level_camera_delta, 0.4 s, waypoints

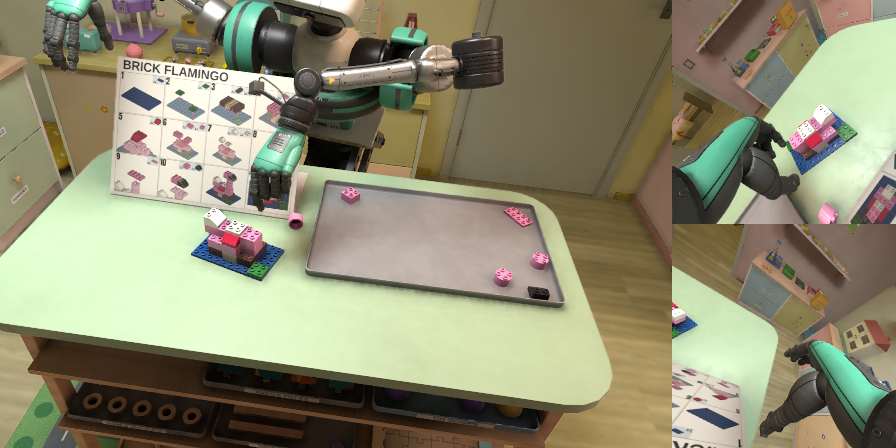R -455 393 965, 0 100 0, -29 0 -96, 96, tips 15 -12 123, 21 106 124, 4 106 125, -13 107 122, -28 104 102. L -86 575 776, 1 100 0, 47 0 88, 29, tips 15 -16 124, 15 -77 125, 6 -44 74, -10 -40 66, -21 -39 59. Base. Camera 1499, 5 63 77, 100 -7 0

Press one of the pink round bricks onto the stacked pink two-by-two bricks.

R500500500500500500500t500500500 L525511537493565493499t500500500i500500500m500500500r500499500l501501500 B500500500
